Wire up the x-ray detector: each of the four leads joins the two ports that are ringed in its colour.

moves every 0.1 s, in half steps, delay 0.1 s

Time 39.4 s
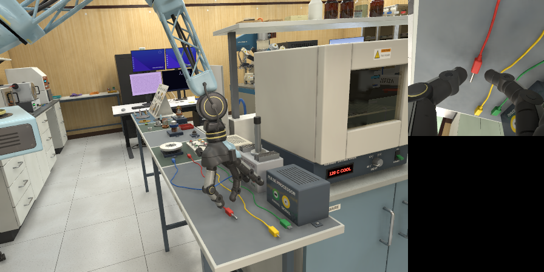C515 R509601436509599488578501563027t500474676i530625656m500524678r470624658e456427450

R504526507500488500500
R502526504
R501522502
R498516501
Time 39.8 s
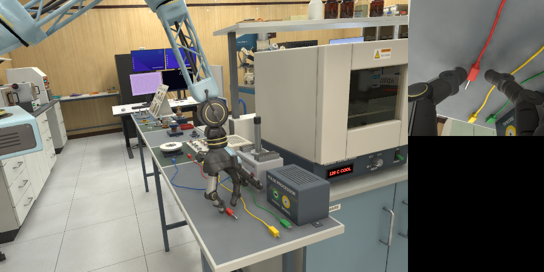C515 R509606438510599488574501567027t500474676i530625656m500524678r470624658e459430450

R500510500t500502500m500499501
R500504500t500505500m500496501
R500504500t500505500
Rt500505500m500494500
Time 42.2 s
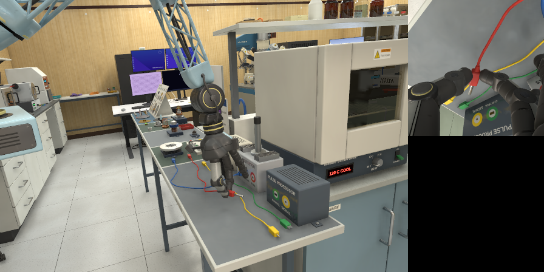C515 R509594441514599493538501593009t500483675i530595677m500515677r470605672e455420442

R505486534501464502500
R506492536500464500500t500529485r500496502
R503496539500464500500r500496502
R503498539502464499500
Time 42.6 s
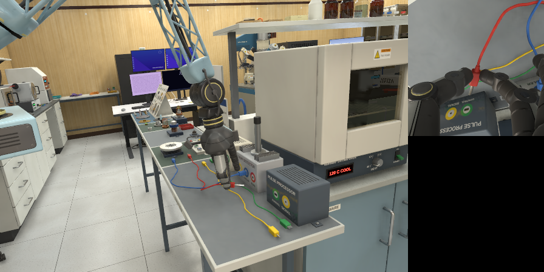C515 R510591448515599497512501599008t500483674i530594676m500515677r470601674e454418439

R505500538502464499500
R507504537501464502500r500497501e508508493
R507506539501464502500e512510493
R511508537502464499500e516514487
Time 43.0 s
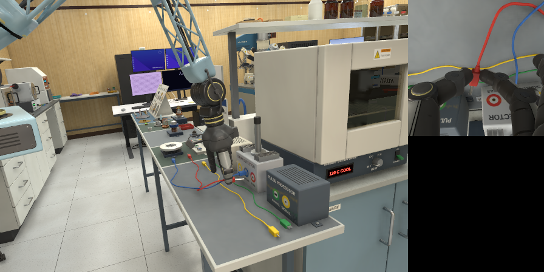C515 R511591456515599501485501599008t500483674i530594676m500515677r470597675e455419437

R514512531502464499500r500498501e521518480
R519516526502464499500e524524478
R520518521500468500500e527526474
R521518514500472500500e525526475
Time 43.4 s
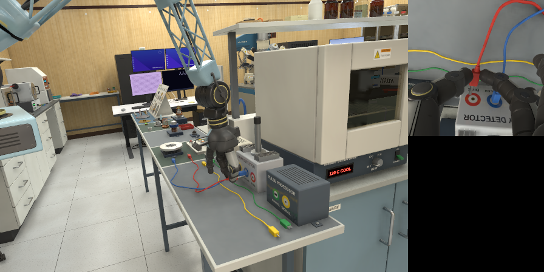C515 R514594463514599505459501591008t500483674i530594676m500515677r470595676e459422434

R519518510502482499500
R516516505
R509508504t500526487m500458475r500499500
R503502501500500500500t500521490i500497501m500465481r500496501
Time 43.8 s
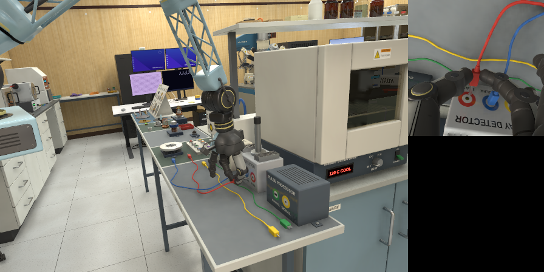C515 R518598465514599507450501587008t500483674i530594676m500515677r470595676e463427431

R500500500t500516493i500493503m500473486r500494502
Rt500512496i500496502m500479491r500496501
Ri500500501r500501500
R503500501t500513495i500503499
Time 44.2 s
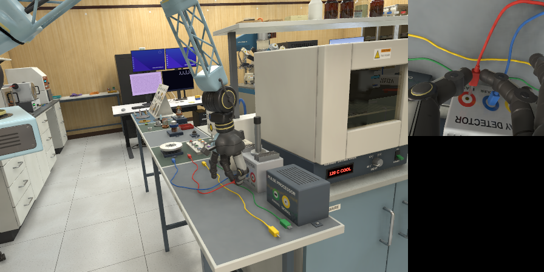C515 R519598465513599507450501586009t500482675i530590678m500515677r470589678e464428431

R507500501500502500500i500503498r500503499
R510500501500504500500
R510500501500504500500
R508498502i500502499r500502499
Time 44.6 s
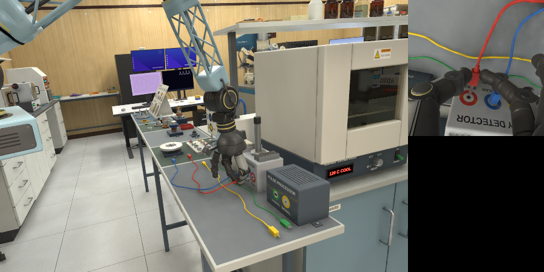C515 R520598465514599507451501587010t500482675i530593677m500515677r470593677e464428431

R508498502
R506500503
R505500502
R504500503
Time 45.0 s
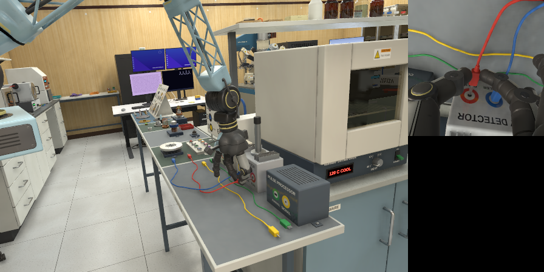C515 R521598465513599507452501588010t500482675i530594676m500515677r470594676e464429431

R505498502
hold
R504500503
R504500503
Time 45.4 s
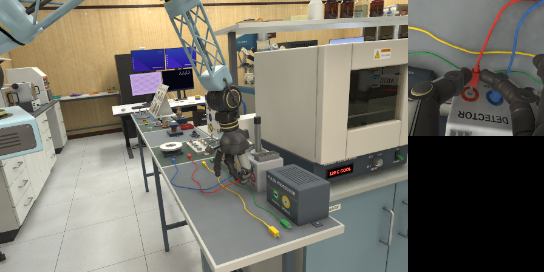C515 R522598466514599507452501588010t500482675i530594676m500515677r470594676e465429431

R505500504
R506500503
R507500505
R509500504
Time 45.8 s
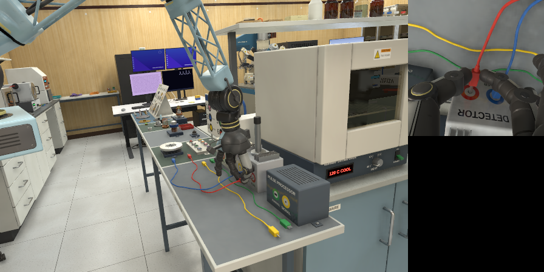C515 R524598466514599507452501588010t500482675i530594676m500515677r470594676e465430431

R512500505t500515493m500477489
R514500504500500500500t500518492m500472486
R514502506t500521490m500468483
Rt500524488m500464479
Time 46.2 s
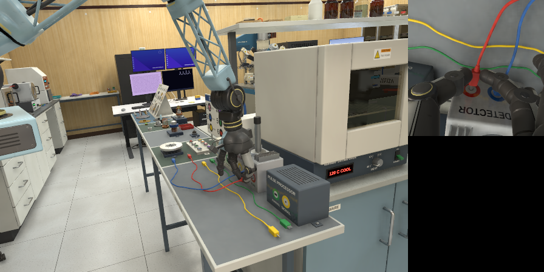C515 R526598467513599507452501588009t500482675i530594676m500515677r470594676e465430431

Rt500526487m500460476
R504500503t500529485m500456472
hold
Rt500531483m500453469
R507500505500498500500t500533482m500451466
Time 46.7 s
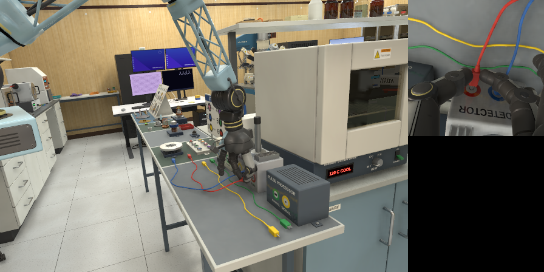C515 R526598467513599506452501588008t500483675i530594676m500515677r470594676e466431431

R511500508500496500500t500533481
R514500509m500450465
R516502509502496499500
R519502510
